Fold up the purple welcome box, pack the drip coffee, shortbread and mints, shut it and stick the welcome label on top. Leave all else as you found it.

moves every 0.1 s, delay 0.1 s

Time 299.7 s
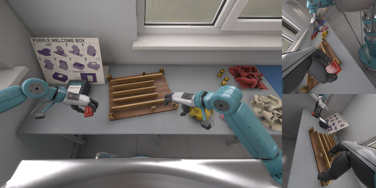C557 R539620308495600504424493564070t515504624i521589625m504589625e603598239 L438626309502600501403502475035t515480624i522431626m504431626e371560251 E500556

L545489500501475497500
L540493500501478497500
L529496501501484498500
L514498501500492499500
hold
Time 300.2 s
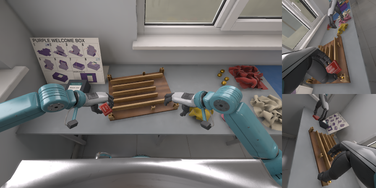C557 R539620308495600504424493564070t515504624i521589625m504589625e602598239 L460620309505600504423507437035t515480624i522431626m504431626e377571255 E500556

hold
hold
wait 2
B500497500
B500493500
Lt502483496m500508497 B500489500
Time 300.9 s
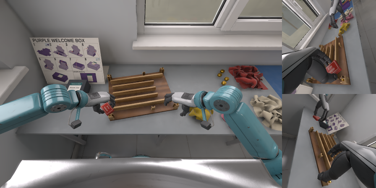C557 R539620308495600504424493564070t515504624i521589625m504589625e603598239 L460620309505600504423507436035t515480624i522431626m504431626e377571255 E500556

B500485500
B500482500
B500478500
B500474500
B500471500
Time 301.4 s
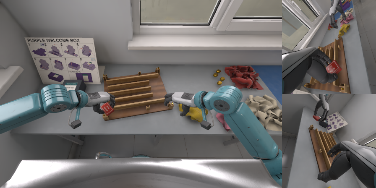C557 R539620308495600504424493564070t515504624i521589625m504589625e603598239 L460621309505600504423507436035t516480624i522431626m504431625e377571255 E500556

B500467500
B500464500
B500461501
B500458501
B499454500
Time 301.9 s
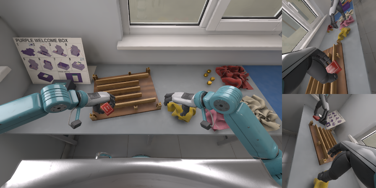C557 R539620308495600504424493564070t515504624i521589625m504589625e603598239 L460620309505600504423506436035t516480624i522431626m504431625e377571255 E500556

B499451500
B500449500
B500446500
B500443500
B500441500
